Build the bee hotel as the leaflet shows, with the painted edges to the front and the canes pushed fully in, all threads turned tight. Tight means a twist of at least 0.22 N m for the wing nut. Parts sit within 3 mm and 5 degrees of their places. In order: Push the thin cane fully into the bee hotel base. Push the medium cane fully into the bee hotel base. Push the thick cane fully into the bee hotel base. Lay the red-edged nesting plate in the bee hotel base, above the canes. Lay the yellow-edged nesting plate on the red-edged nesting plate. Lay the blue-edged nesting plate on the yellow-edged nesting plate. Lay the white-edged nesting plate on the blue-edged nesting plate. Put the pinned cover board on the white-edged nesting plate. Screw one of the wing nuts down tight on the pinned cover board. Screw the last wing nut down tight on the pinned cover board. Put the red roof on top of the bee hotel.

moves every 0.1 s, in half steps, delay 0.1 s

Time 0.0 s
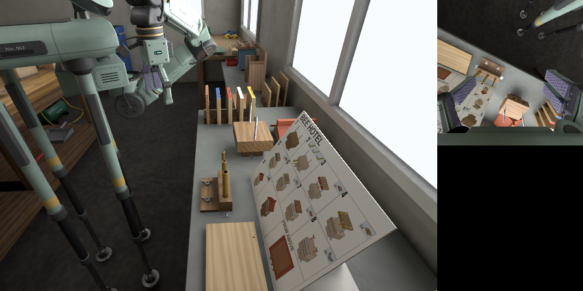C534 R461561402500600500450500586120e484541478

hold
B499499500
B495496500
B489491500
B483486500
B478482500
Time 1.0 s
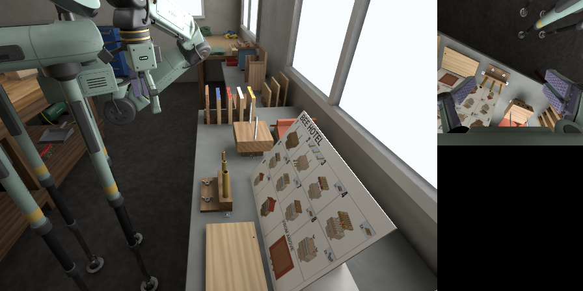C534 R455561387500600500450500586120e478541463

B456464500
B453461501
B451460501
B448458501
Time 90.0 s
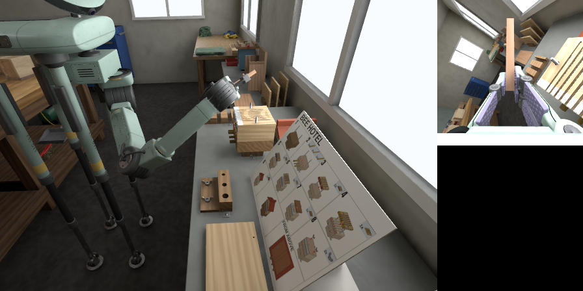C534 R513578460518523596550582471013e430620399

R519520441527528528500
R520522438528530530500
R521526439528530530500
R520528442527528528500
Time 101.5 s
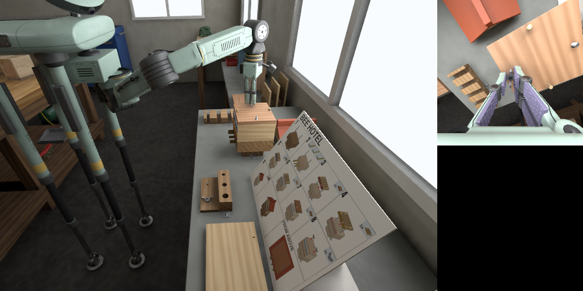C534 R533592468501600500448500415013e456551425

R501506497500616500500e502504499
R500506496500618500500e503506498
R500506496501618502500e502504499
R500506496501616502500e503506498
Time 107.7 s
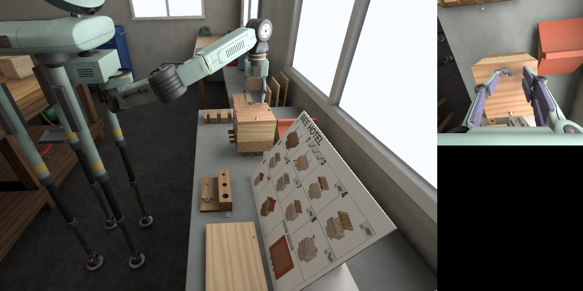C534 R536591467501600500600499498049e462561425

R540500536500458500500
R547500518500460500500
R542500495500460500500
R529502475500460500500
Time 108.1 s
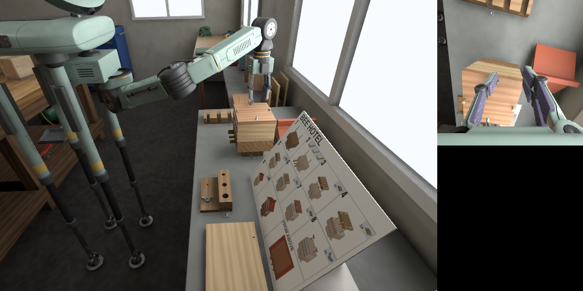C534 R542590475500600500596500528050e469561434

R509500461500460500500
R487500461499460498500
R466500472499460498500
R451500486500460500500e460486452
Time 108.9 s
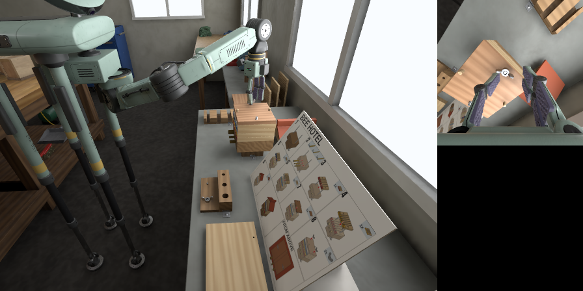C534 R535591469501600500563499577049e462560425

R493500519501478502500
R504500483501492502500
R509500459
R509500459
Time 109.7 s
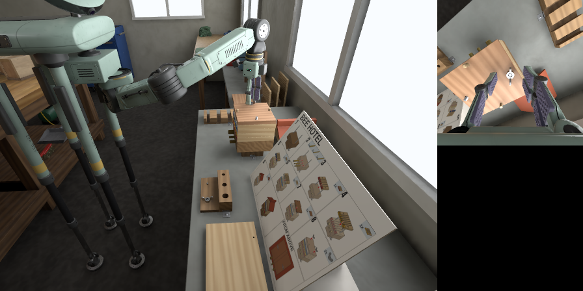C534 R533591468500600500549500587050e461561423

R501506502500500500486
R501512502500500500480
R501514502
R502508499
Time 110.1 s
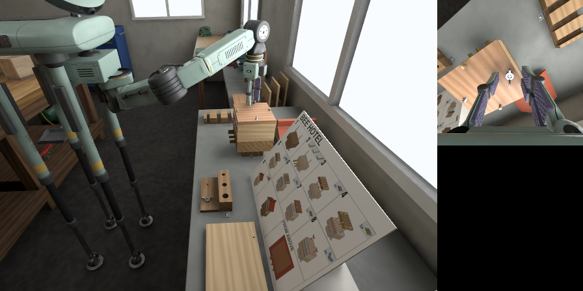C534 R533592468500600500549500587040e461562423

R502504499
hold
R500500500500500500470
hold
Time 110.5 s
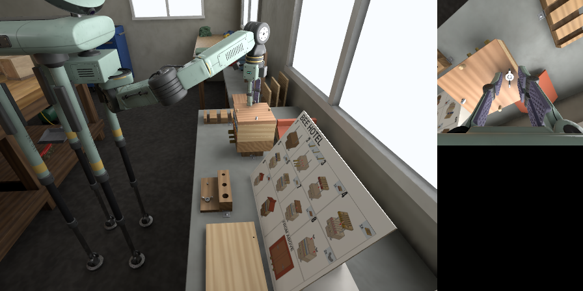C534 R534593468500600500549500587029e461562423

hold
hold
hold
hold
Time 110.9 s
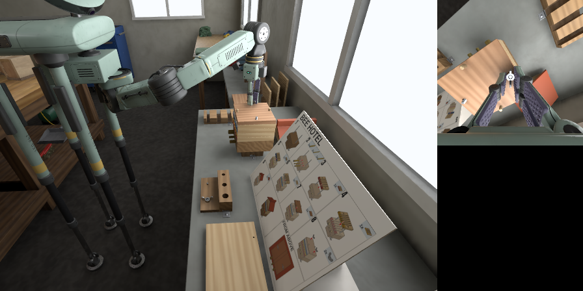C534 R533593467499600500549500587014e461562423

hold
hold
R502500503502506499500
R502500503500542500500
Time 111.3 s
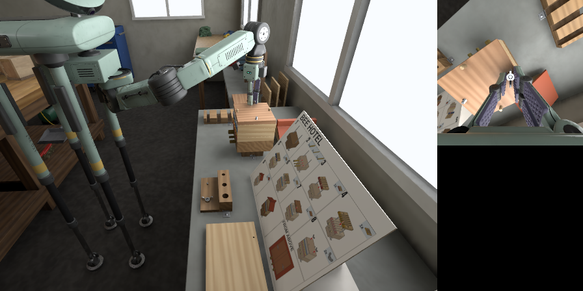C534 R533593467499600500549500587013e461562423

R502500503500582500500
R502500503501604497500
R502500503501612497500
R502500503499612498500
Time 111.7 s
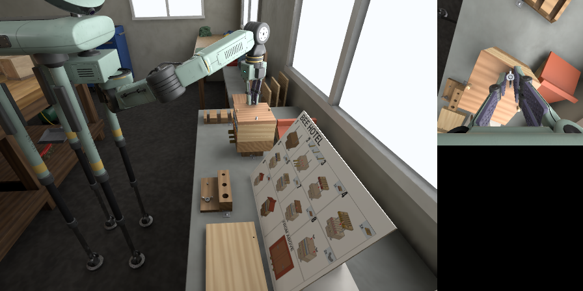C534 R533593467500600500589501546013e460560423

R502500503500610500500
R504500502502610499500
R504500502501606497500
R504500502499586498500
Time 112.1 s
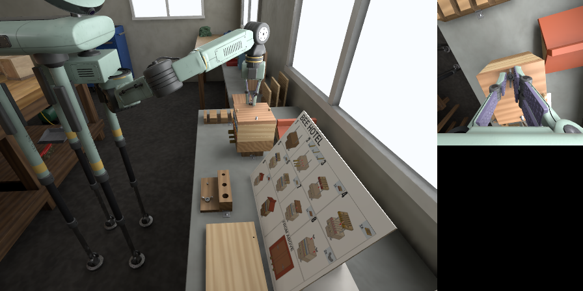C534 R533593468499600500595501470013e459556424

R504500502499564498500
R504500502501550497500
R504500502501546497500
R504500502500544500500
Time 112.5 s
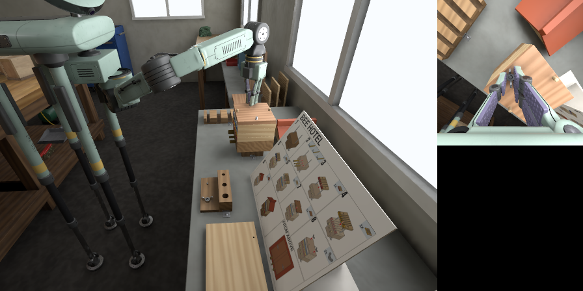C534 R533593468499600500573500431013e457553424

R506500501500544500500
R504500500499546498500
R503500501501544497500
R503500501501534497500e502506496
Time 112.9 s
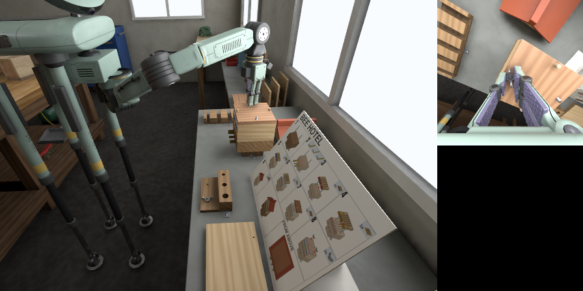C534 R533593468499600500548500412013e457551425

R503500501499522498500
R503498501500518500500
R503498501500518500500
R503498501499518498500
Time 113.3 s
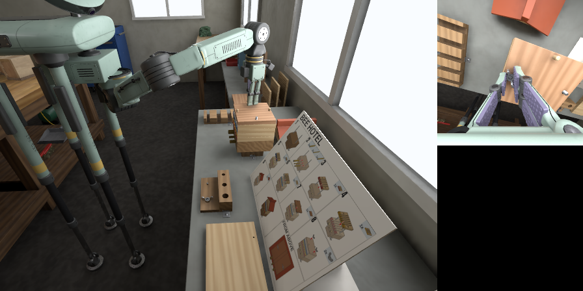C534 R533593468499600500534501406013e457552425

R503498501499516498500
R503498501499516498500
R503498501499518498500
R500500500500500500500
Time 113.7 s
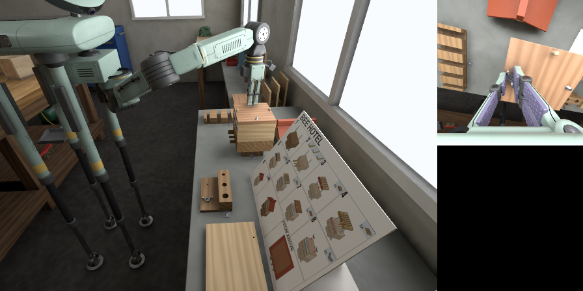C534 R533593468499600500524501403013e457552425

hold
hold
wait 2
R500500500500498500519
hold
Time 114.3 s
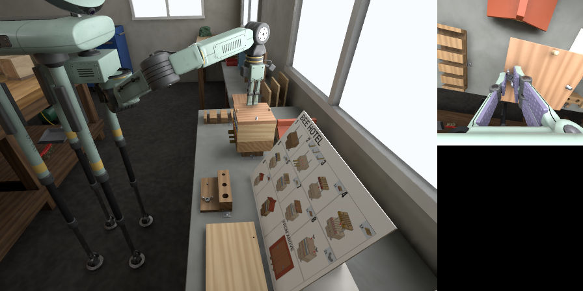C534 R533593468499600501525501403013e457552425

hold
hold
hold
hold
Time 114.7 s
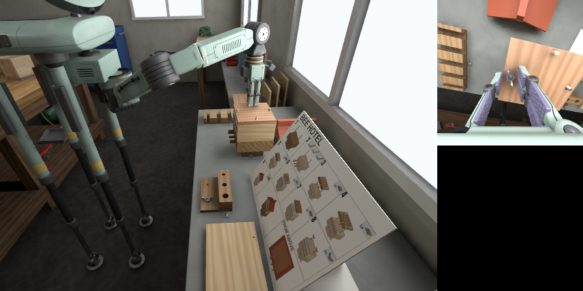C534 R533593468499600501526501403032e457552425

hold
R500486500
R498464497
R490454480
R479458456500502500500
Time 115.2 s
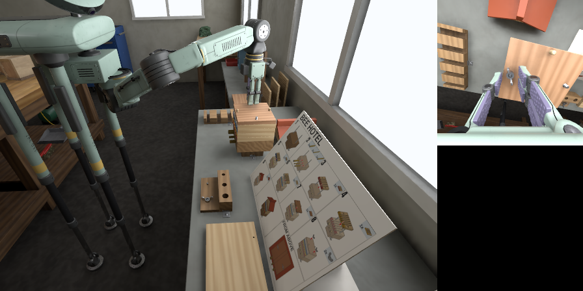C534 R533590468499600501526501403032e456550425

R465472425500506500500
R451486403500508500500
R444500389500508500500
R443506384500508500500
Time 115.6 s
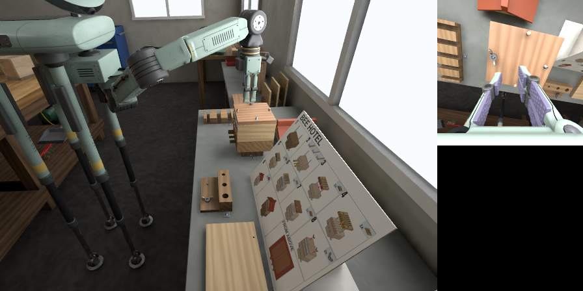C534 R526583454499600500523501403032e447548418

R446516388498506501500
R445526390498506501500
R446536392498508501500
R446544392500508500500
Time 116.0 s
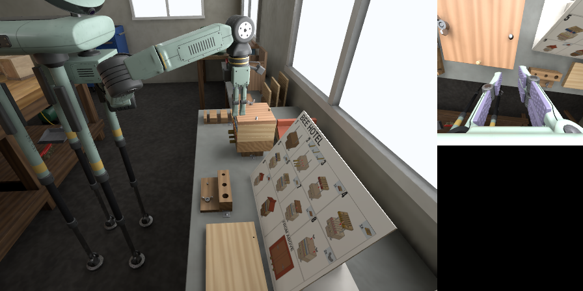C534 R515586430500600500518500402032e431550406

R450552399500506500500
R452562402500506500500
R453570407498506501500
R454576408498506501500
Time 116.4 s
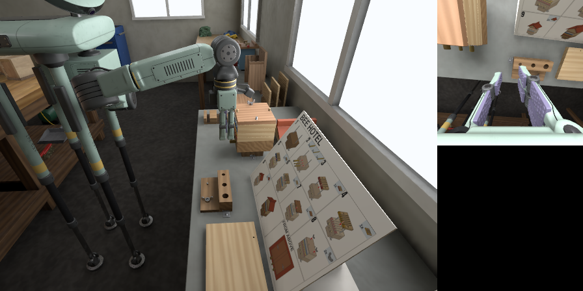C534 R505597408500600500513500401032e417557398

R456580412500506500500
R458584415500506500500
R464574428500506500500
R470562441
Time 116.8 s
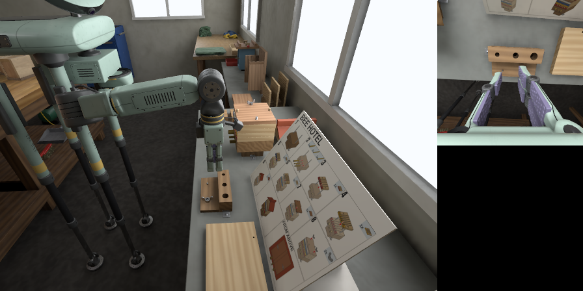C534 R495614389500600500508500400032e406566392

R478546455497504499500
R485530469
R492514484
R497506495
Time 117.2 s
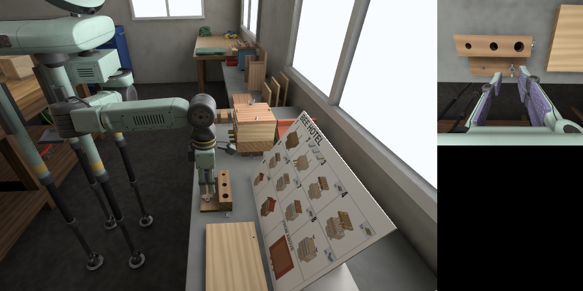C534 R491624378500600500505500400032e401572390

hold
hold
R500514500500502500495
R500528500500504500500
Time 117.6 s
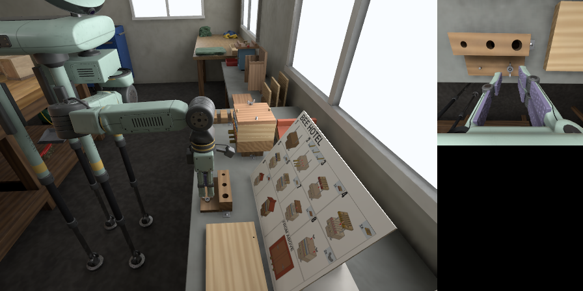C534 R490625378500600500505500400032e401572390

R500542500500506500500
R500544500
R500536500
R500524500
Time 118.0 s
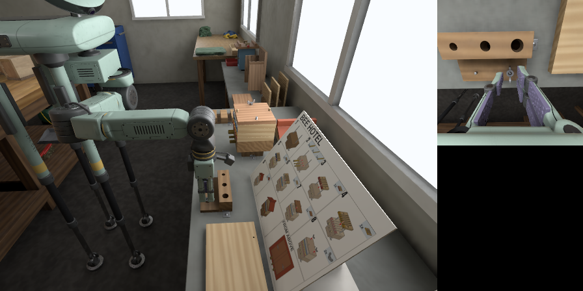C534 R490633378500600500502500400027e400576389

R500512500
R500504500
hold
R500500500500500500473
hold
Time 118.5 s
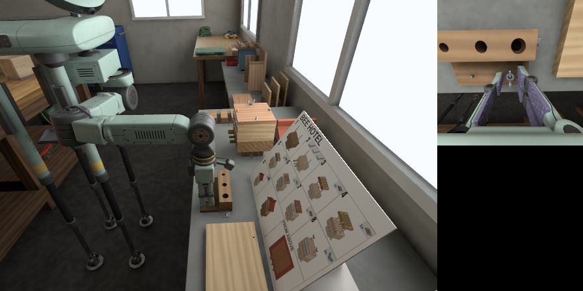C534 R490636378500600499502499400027e400577389

hold
hold
hold
hold
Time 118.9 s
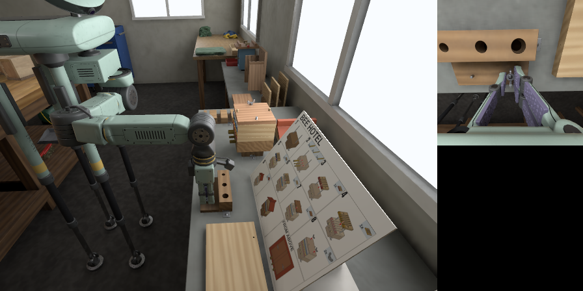C534 R490636378500600499502499400014e400577389

hold
hold
hold
hold
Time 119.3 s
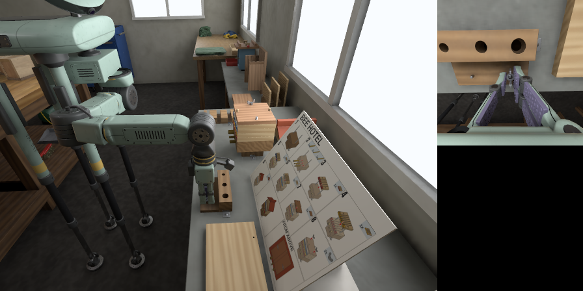C534 R490636378500600499502499400013e400577389

R500478500
R502452503
R511420514
R524400530501498502500
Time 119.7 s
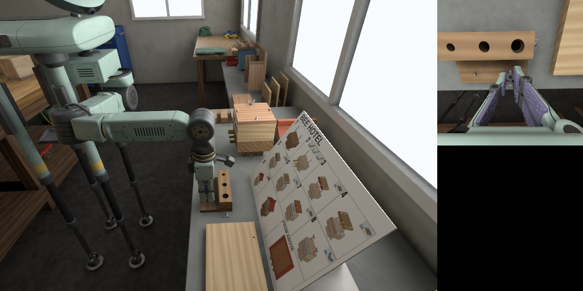C534 R490632378501600499502499400013e400575390

R537394548501494502500
R546400561500492500500
R554402570500492500500
R555408572500492500500
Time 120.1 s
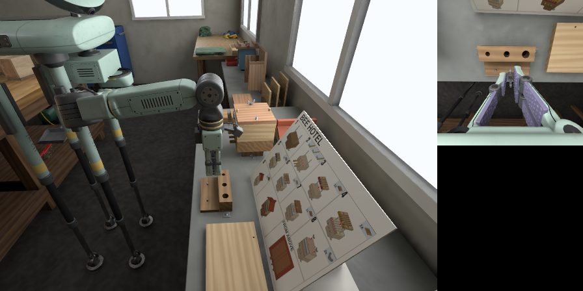C534 R497611387500600500506500400013e408565393

R557416575500492500500
R563422581500492500500
R567432588500492500500
R568444589500492500500
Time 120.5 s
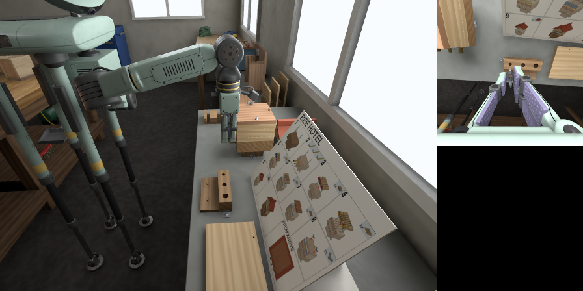C534 R509592403500600500511500401013e422555400

R571452594500492500500
R571464590500492500500
R566472586499492498500
R554482570499494498500
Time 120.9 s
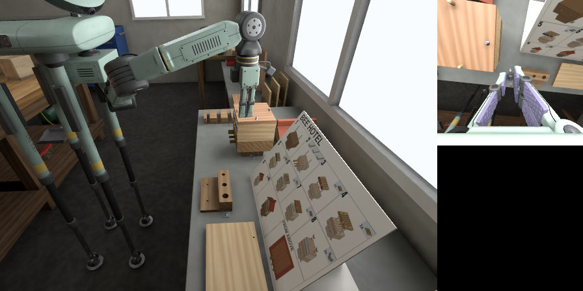C534 R524581423499600500517500402013e439550411

R537488548501496497500
R523492528502498499500
R511496514
hold
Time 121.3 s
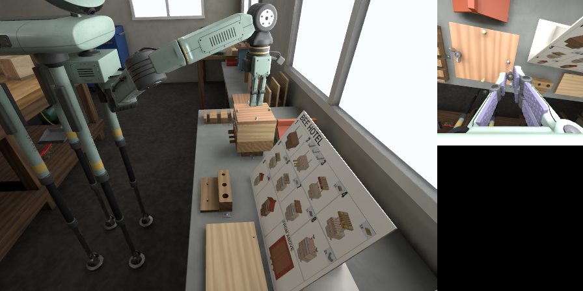C534 R532578434500600500521500402013e449549419

hold
hold
R507514503
R514528508
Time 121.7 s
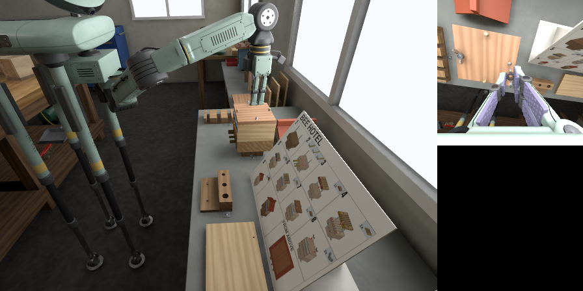C534 R533578435500600500521500402013e449549419

R513538506
R506540501
R499538498
R499534498
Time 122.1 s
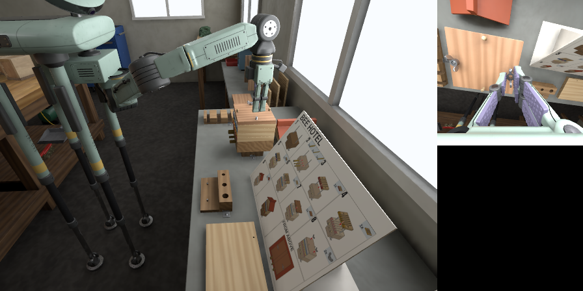C534 R535586436500600500521500402013e450552418

R500524500
R500518500
R500510500
R500506500
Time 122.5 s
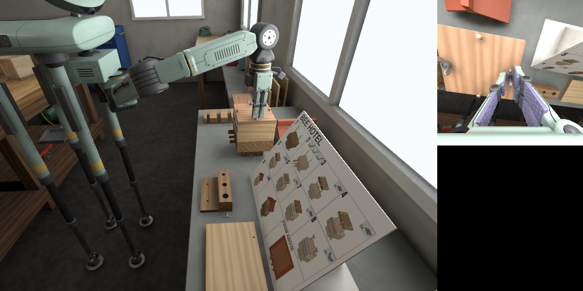C534 R534591436500600500521500402013e450554416

R500506500
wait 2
R502506499500546500500
R502506499500592500500
R502508499500614500500
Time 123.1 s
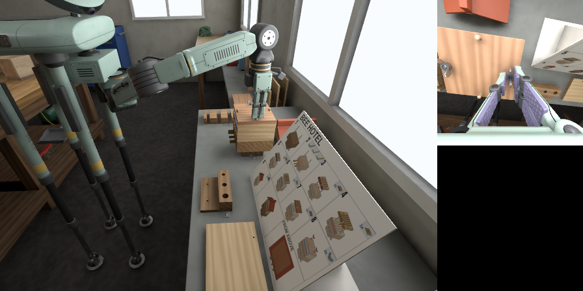C534 R534591436500600500509500400013e449554416

R502506499500618500500
R501506497500618500500e500498500
R501506497500616500500
R501506497500616500500
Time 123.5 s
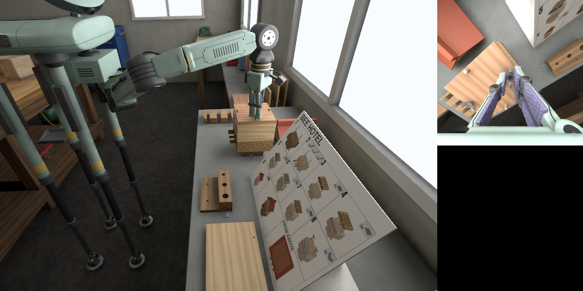C534 R535591436500600500433500426013e449551417

R501506497500616500500e503506498
R500506496501616502500
R500506496501618502500e499502498
R500506496500616500500e500504496
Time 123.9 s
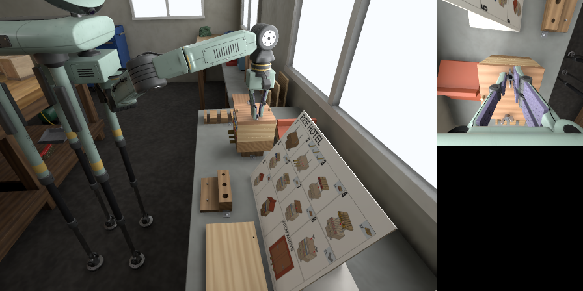C534 R535591436500600500400500500013e449551417

R498506497498610501500
R498500497499572503500
R498494497499530503500
hold
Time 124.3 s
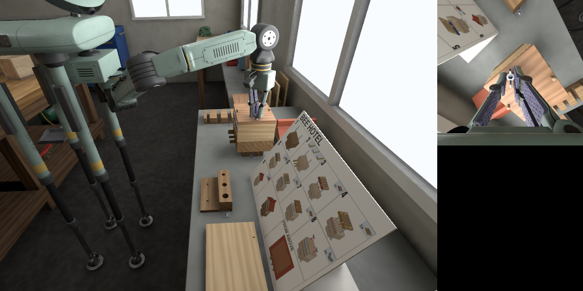C534 R535591436500600500424500565013e448550418

hold
R499494498500500500537
R494494499500498500500
R472494494500484500500
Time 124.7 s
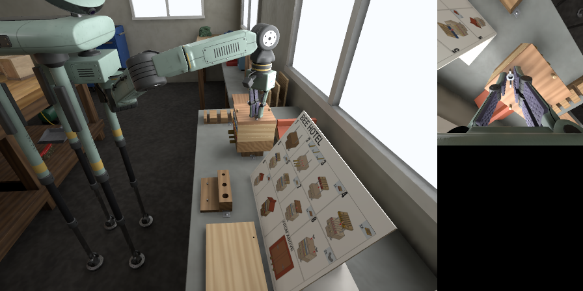C534 R535591436500600500426500567013e448550418

R449498490500468500500
R440500495500460500500
R444498509500458500500e459504469
R462500526501458502500
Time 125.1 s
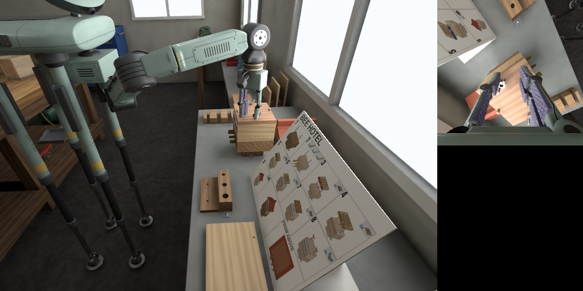C534 R526591434500600500415500552042e441549412

R480500536499458503500
R504500536499458503500
R525500532501458502500
R541502512500458500500
